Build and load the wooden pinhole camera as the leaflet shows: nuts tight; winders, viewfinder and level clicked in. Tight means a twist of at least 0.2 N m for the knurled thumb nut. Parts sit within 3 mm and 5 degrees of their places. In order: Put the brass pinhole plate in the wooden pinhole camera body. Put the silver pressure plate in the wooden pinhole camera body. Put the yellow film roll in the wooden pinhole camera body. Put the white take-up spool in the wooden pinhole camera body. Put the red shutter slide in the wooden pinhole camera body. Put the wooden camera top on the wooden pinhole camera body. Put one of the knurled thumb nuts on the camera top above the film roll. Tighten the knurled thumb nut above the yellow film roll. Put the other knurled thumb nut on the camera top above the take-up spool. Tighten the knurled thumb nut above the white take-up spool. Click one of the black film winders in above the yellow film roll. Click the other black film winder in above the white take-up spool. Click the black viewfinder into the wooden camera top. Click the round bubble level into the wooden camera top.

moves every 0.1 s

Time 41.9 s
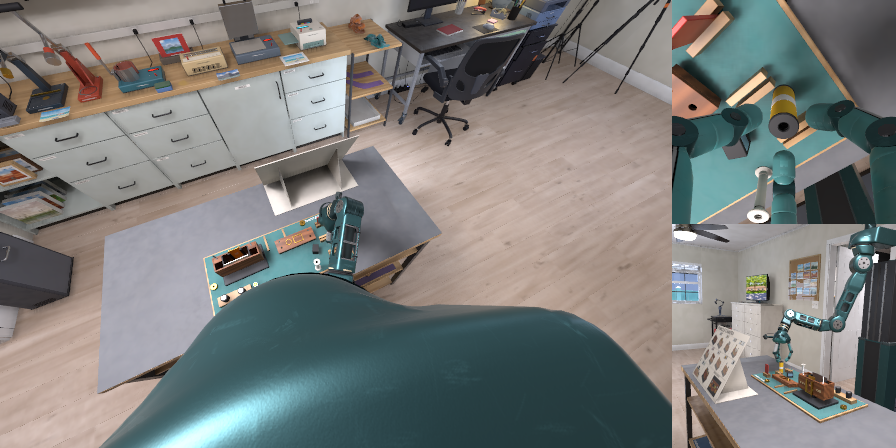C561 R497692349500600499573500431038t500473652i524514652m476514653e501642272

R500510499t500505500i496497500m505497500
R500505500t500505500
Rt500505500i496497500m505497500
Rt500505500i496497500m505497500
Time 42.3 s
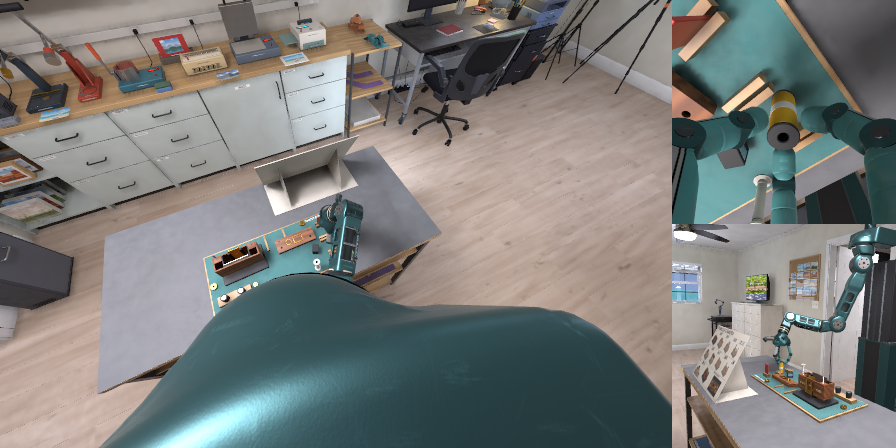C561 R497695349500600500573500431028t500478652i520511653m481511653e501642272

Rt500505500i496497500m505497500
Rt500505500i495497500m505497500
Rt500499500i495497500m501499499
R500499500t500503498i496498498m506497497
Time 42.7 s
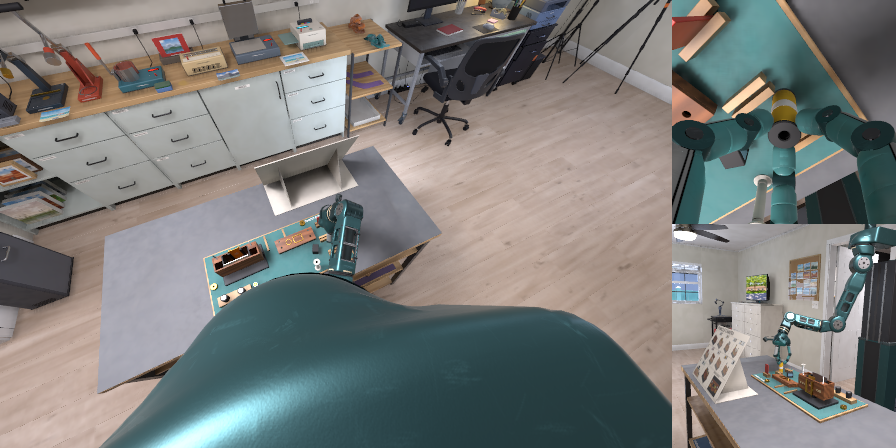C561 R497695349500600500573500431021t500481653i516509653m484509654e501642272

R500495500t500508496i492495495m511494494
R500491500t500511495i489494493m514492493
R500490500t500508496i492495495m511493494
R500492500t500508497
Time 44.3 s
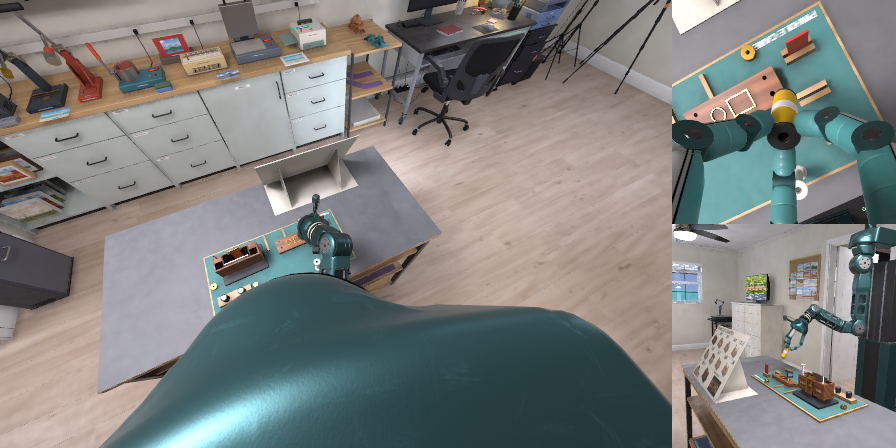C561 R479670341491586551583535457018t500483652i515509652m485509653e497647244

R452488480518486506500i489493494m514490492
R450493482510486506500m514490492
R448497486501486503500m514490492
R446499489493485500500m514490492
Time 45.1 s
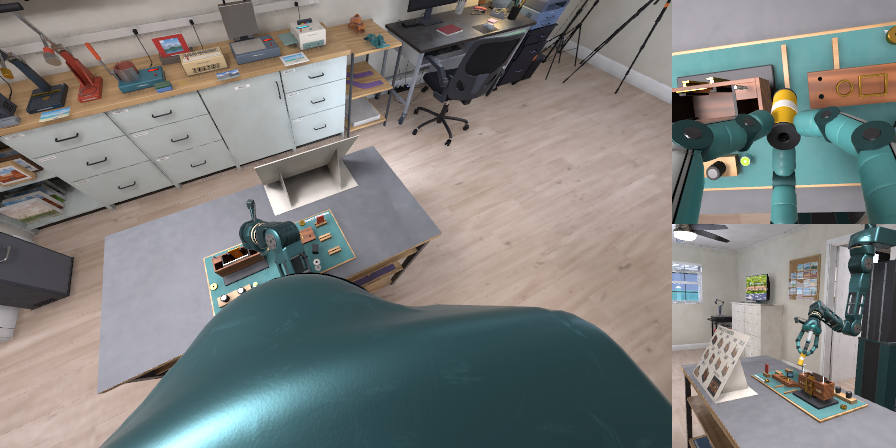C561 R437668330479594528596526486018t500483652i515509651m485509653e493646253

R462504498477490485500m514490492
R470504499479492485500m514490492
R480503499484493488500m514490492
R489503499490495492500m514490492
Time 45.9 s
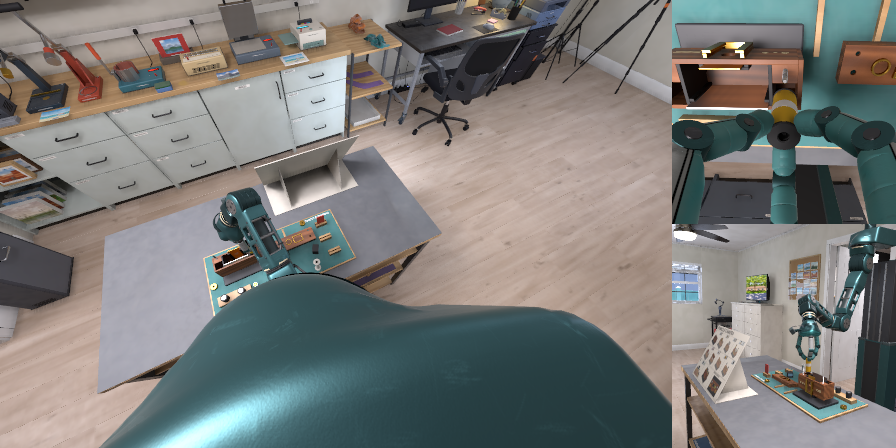C561 R426671328498600498600502494018t500482652i515509652m485509653e477638277

Rm509492495
Rm509492495
Rm509492495
Rm509491495
R500502500m509491495
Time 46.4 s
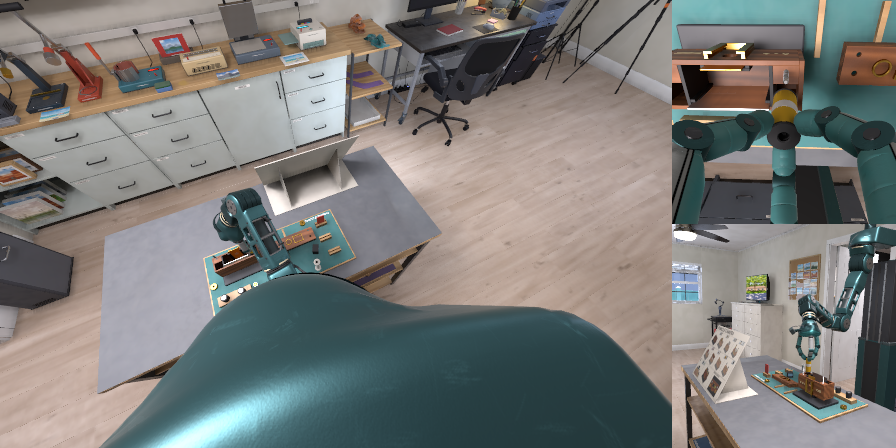C561 R426671328498600498600502494019t500482652i515509652m485509653e477638276

R500504500t500508496i493495497m509491494
R500505500i493496497m510491494
R500505500501500500500m510491494
R500505500m509491495
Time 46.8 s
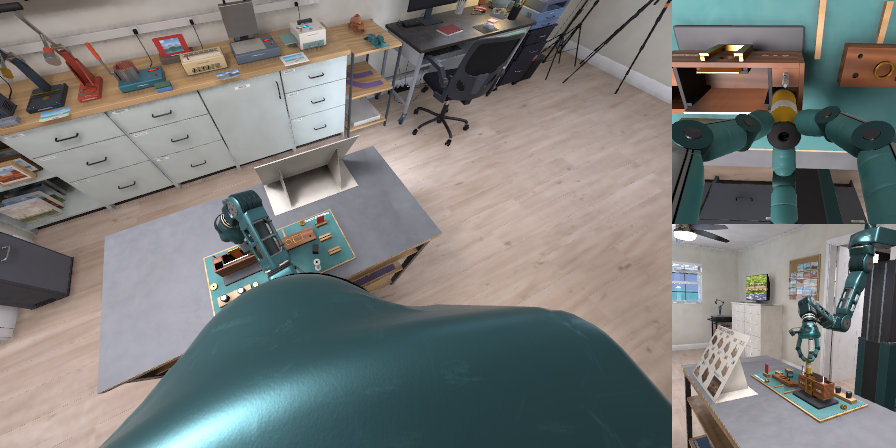C561 R426673328498600499600502494019t500483652i515509652m485509653e477639276

R500505500m509491494
R501504500i493495496m510491494
R501503500t500509496i492495496m510491494
Ri492495496m510491494
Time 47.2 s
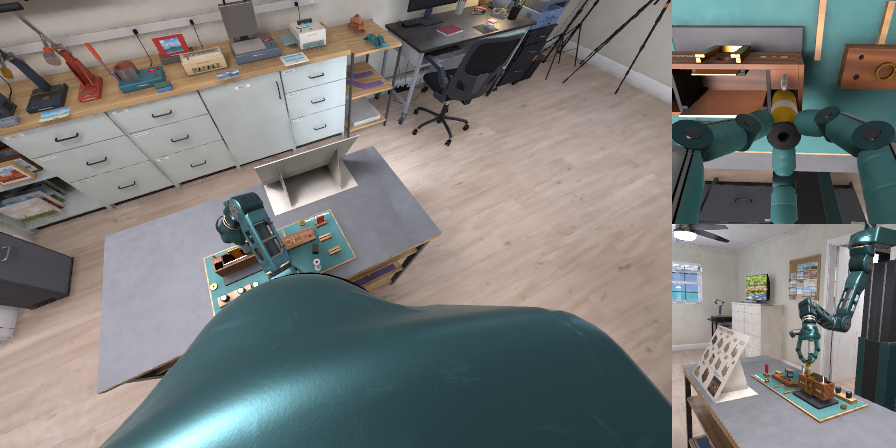C561 R426674328498600499600502494018t500483652i515509652m485509652e478639275

Ri492495496m510491494
Ri492495496m510491494
Rm510491494
R500504500m510491494
R500510500m510490494
R500516499m510490494
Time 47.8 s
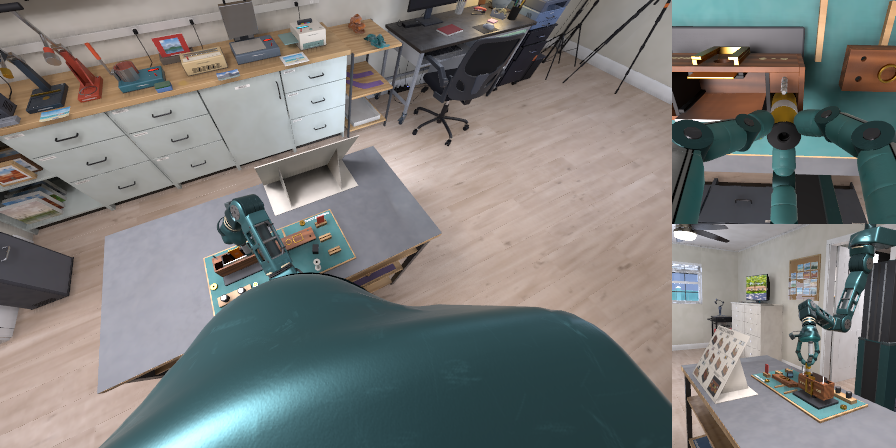C561 R426677328498600499600502494018t500483652i515509652m485509652e478639275

R500518500m510490494
R500518500m510490494
R500516500i493495496m510490494
R500511499i493495497m510490494
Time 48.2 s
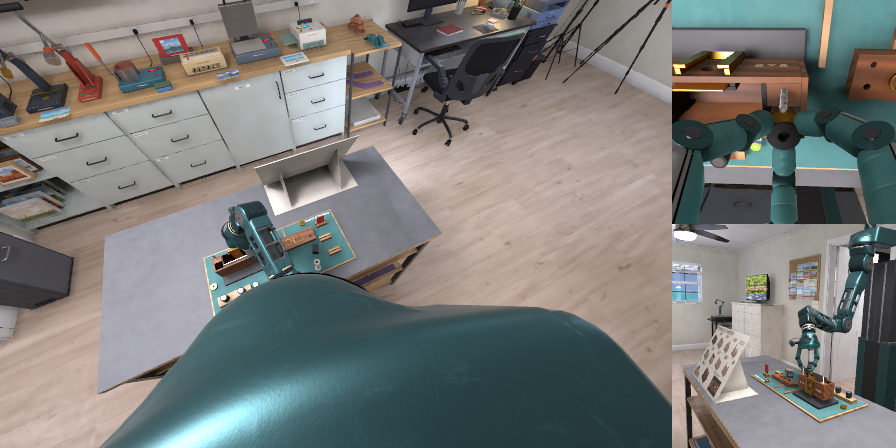C561 R426684328498600499600502494018t500483652i515509652m485509652e479640273

Ri493495497m510490494
R500501500i493495497m510490494
Ri492495496m510490494
Rt500510496i492494496m511490494
R500499500t500505498i496497498m505495497
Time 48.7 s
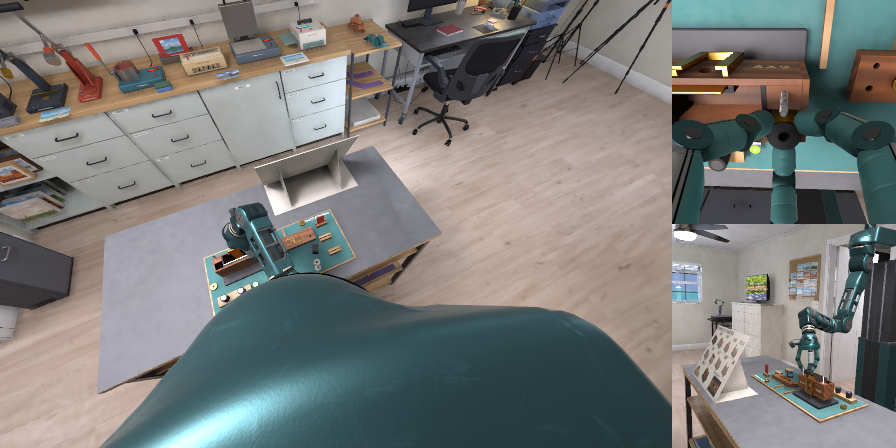C561 R426685328498600499600502494018t500483652i515509652m485509653e479640273

Rt500499500i500500501m501500500
R500499500i501501500m499500500
R500499500t500498500i502501500m499501500
Ri502501499m498501499
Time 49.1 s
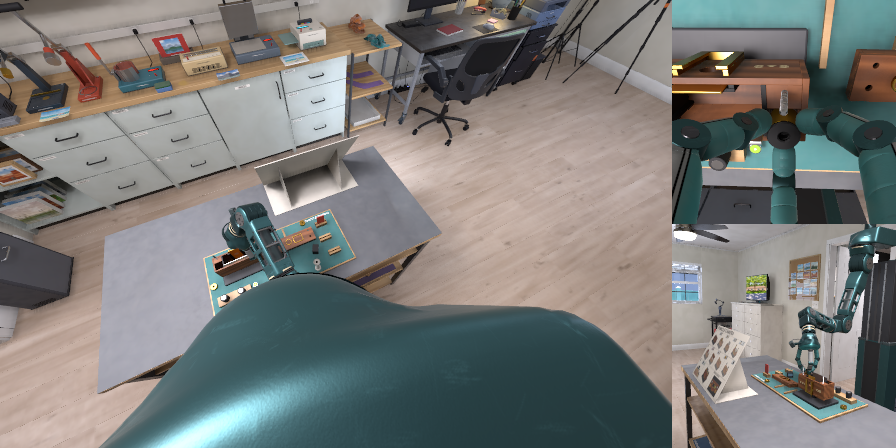C561 R426685328498600499600502494023t500480652i517510652m483510653e479640273

Rt500498500i503501500
Rt500497500i503502500m497502500
Rm497502500
hold
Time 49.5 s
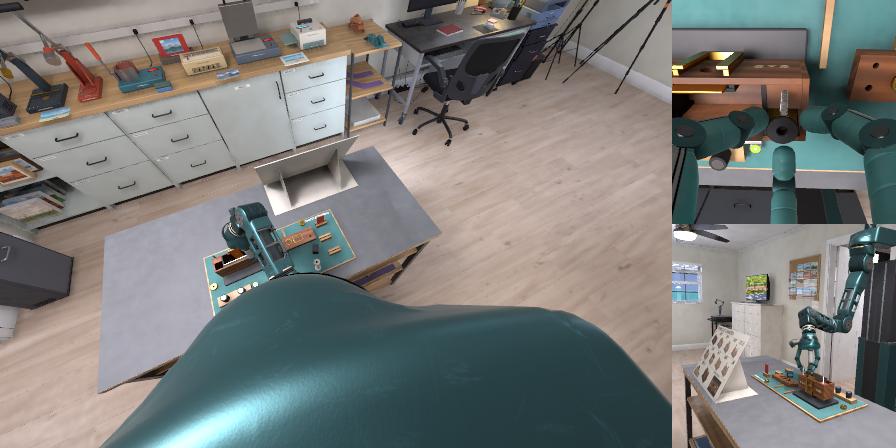C561 R426685328498600499600502494029t500477653i520511652m480511652e479640273

R500494500t500499500
R501483500501501500500
R508478501506503505500
R519483502514506512500
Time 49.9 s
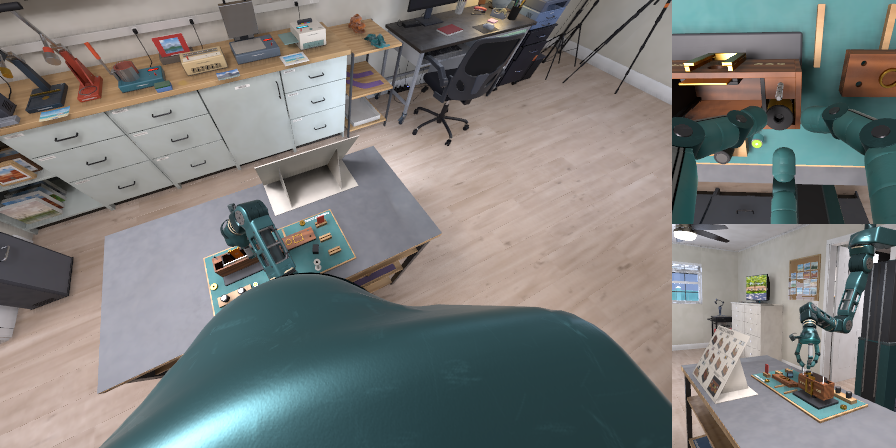C561 R428678328493600505599507492030t500477653i520512652m479512652e481641272

R534490501520509516500t500498500i502501500m498501500
R546494500523511516500
R554495499522512513500t500498500
R558497497518513509500
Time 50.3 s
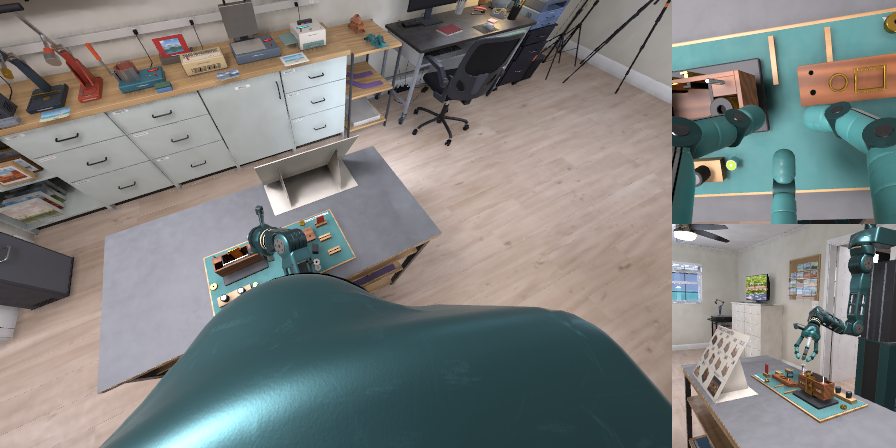C561 R445675330476590536593532483034t500475653i522513652m478513652e495647250

R559500495511514503500
R558503492502514498500
R555506490492514494500
R551511488482513492500
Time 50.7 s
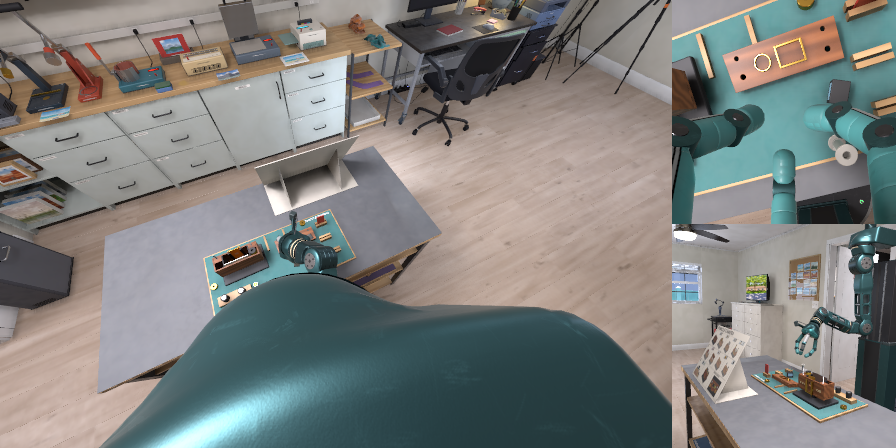C561 R469676327486591538589528465035t500474653i522513652m478513652e498646235

R544516488476512491500
R535520490473511492500
R523521492475509494500
R513520495481507496500
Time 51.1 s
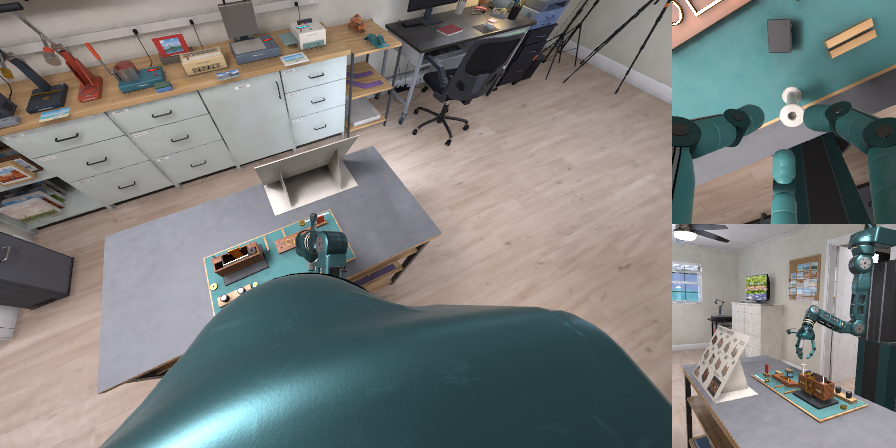C561 R482684322498600506585505447035t500474653i522513652m478513652e497647244

R506515497489504497500
hold
hold
hold
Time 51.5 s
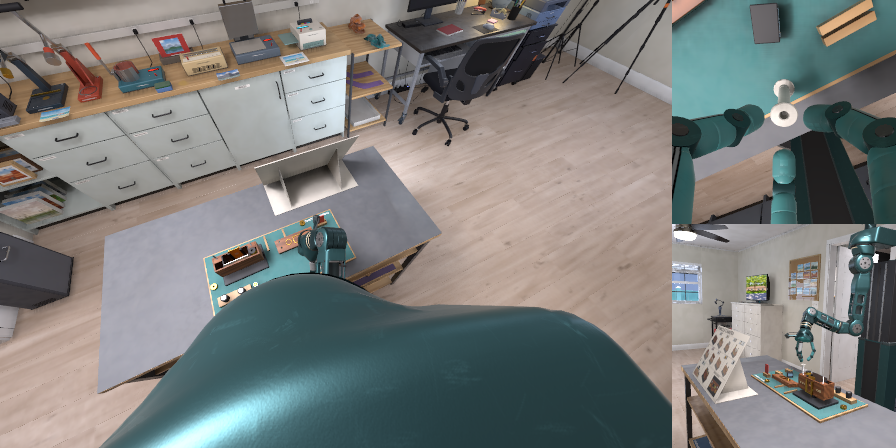C561 R483687321500600500583500445035t500474653i522513652m478513652e497647248

hold
R500511500
R500521500
R500524500
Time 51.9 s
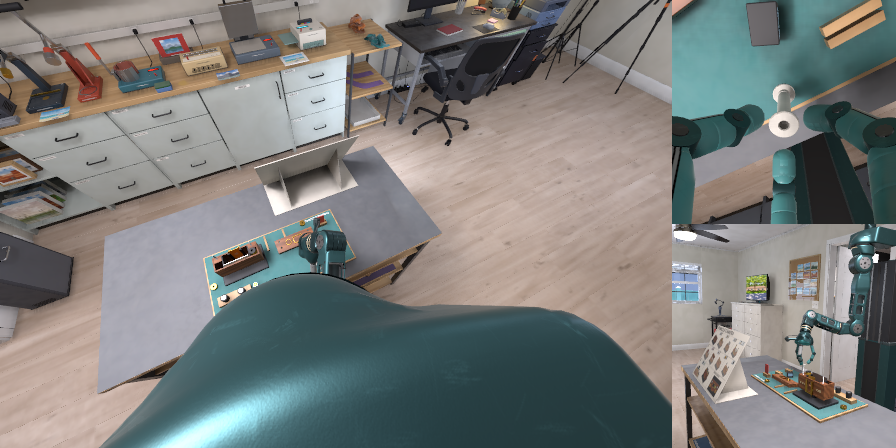C561 R483693321500600500583500445035t500474653i522513652m478513652e497647247

R500520500t500503500i498499500m502499500
R500513500t500505500i496498500m504498500
Rt500505500
Rt500505500i496498500m504498500
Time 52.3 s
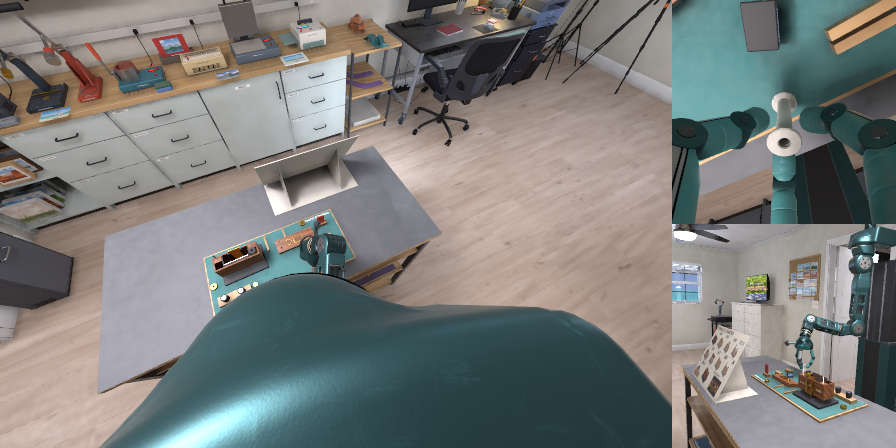C561 R483697321500600500583500445027t500479653i519511652m481511652e497647246

R500500500t500505500i496498500m504498500
Rt500505500i496498500m504498500
Rt500505500i496497500m504497500
Rt500505500i496497500m504497500
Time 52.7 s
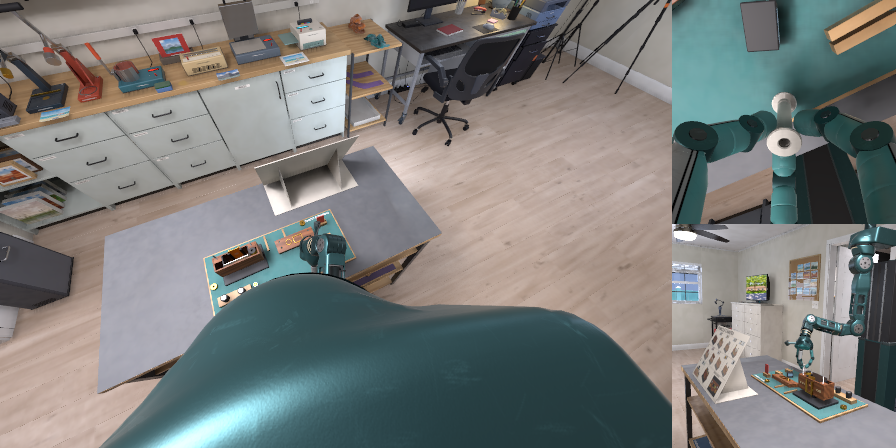C561 R483697321500600500584500445016t500485653i514508653m485509653e497647246

Rt500505500i496497500m504497500
Rt500505500i495497500m505497500
R500499500t500503500i498499500m502499500
R500496500t500504498i495497497m506497497
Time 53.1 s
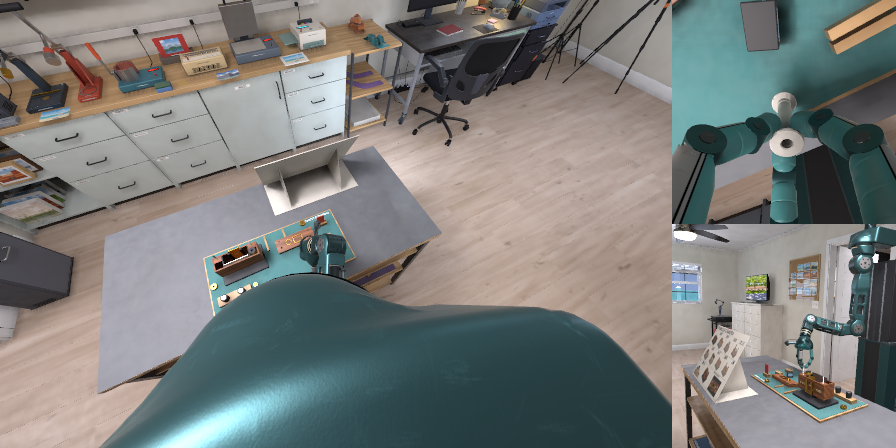C561 R483697321500600500583500445010t500489653i512507654m487507654e497647246

R500492500t500508495i489494493m511494493
R500490500t500511494i485492491m515492491
R500491500t500510494
Rt500509495
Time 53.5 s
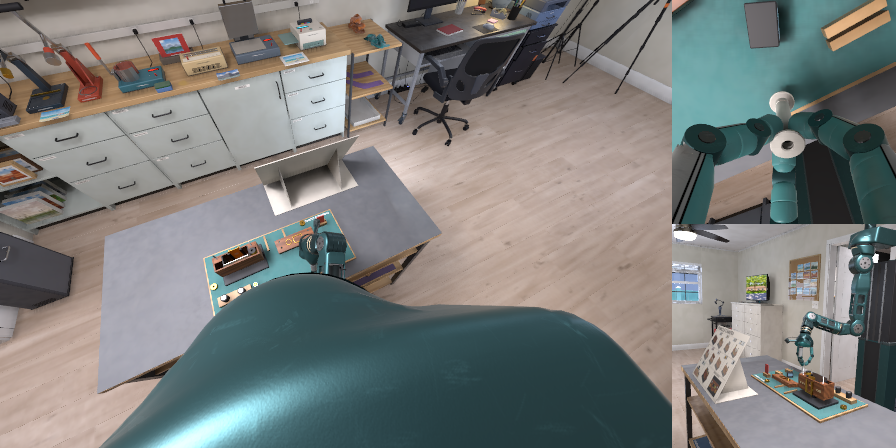C561 R483693321500600500583500445008t500490652i511506652m488507652e497647246

hold
R500500500
hold
R500498500
R499489500502499500500
R497478501505497501500
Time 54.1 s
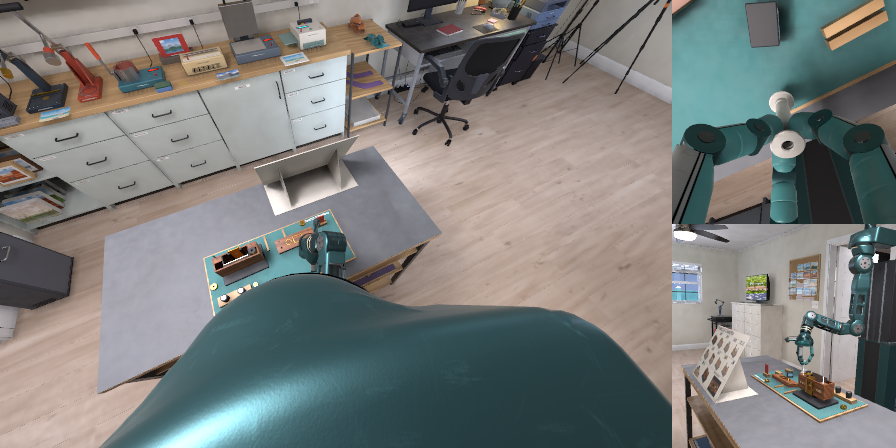C561 R483691321500600501584500445008t500490652i511506652m489507652e497647246

R490466503510494502500
R483459506516492503500
R473460508520490504500
R465465510521489504500
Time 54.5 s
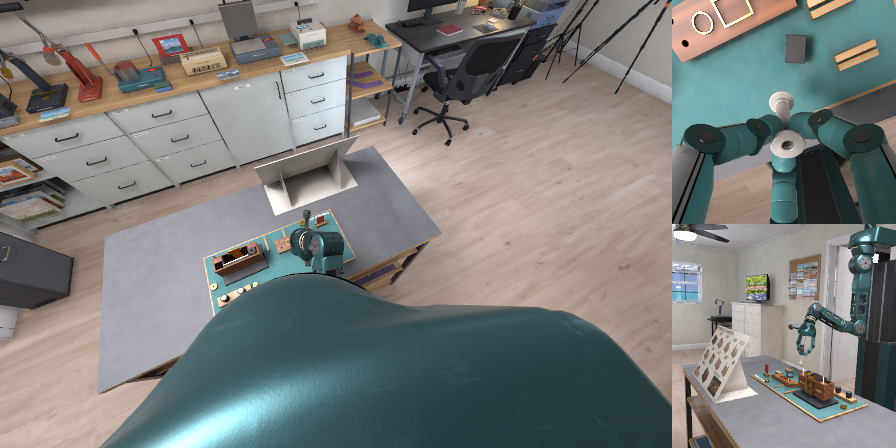C561 R476676324495598521589514456008t500490652i511506652m489507652e497647243

R457472510519488505500
R453479510517488505500
R450485508513488505500
R449490505509488504500
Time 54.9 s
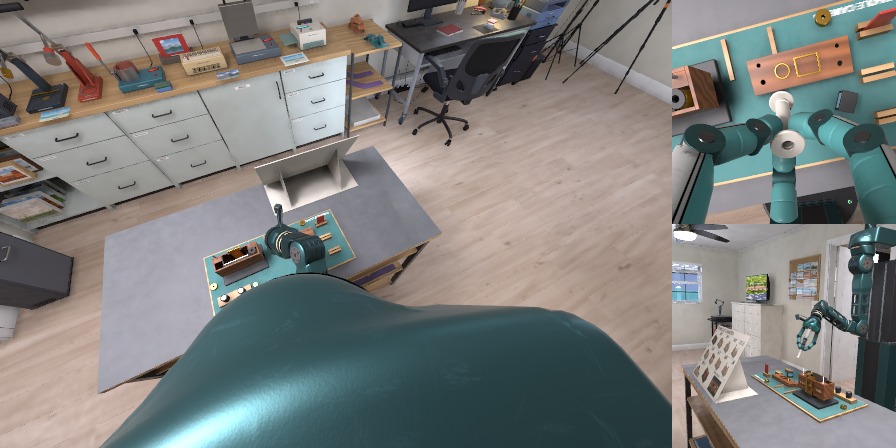C561 R457666328484589542593528477008t500490652i511506652m489507652e498647241

R447495502505488503500
R446498499501488501500
R446500496498488499500
R446502493495488497500
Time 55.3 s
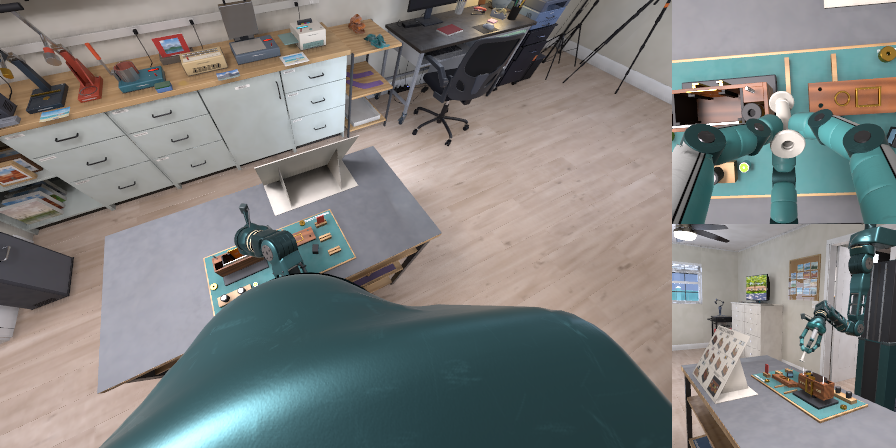C561 R435665328476588541595529493008t500490652i511506652m489507652e494647250

R447503490491489494500
R447504488489489490500
R448505485487489487500
R449507483485489485500
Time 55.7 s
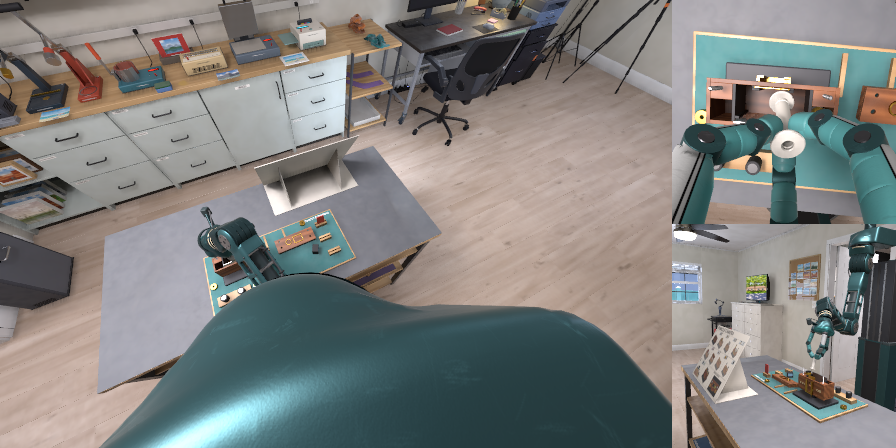C561 R413667322483595525599516505008t500490652i511506652m489507652e480643264

R455509483485490483500
R463510485486491482500
R476510489489493486500
R487509494493494491500
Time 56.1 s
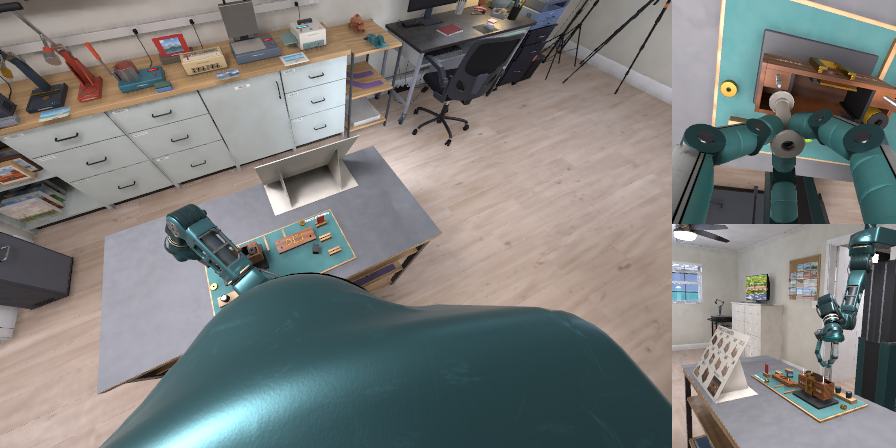C561 R399671315505600505598494517008t500490652i511506652m489507652e462633275

R496506497496497496500
R500502499
hold
hold
